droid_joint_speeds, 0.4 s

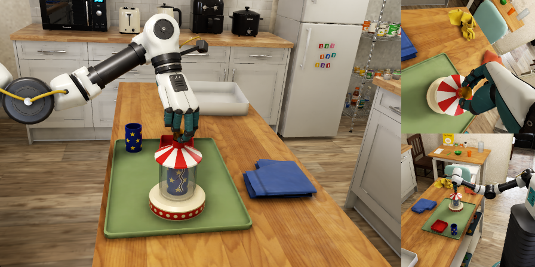R joints 47 23 70 -12 -112 74, 521 -487 206, 2 17 -99, -9 -98 -17, 24, tips 15 25 125, 24 63 126, 6 64 126, -10 40 66, -22 39 59. Torso joints 416. Base. Camera 83 -1068 535, 59 69 -41, 77 -63 6

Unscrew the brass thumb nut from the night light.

[-0.32, 0.26, 0.54, 0.69, 0.36, -1.24, 0.93, 0.002, 0.033, -0.007, -0.002, -0.011, -0.004, 0.000, -0.003, -0.004, 0.000, 0.000, -0.006, 0.002, 0.000, -0.003, 0.000, 0.000, 0.000, 0.000]
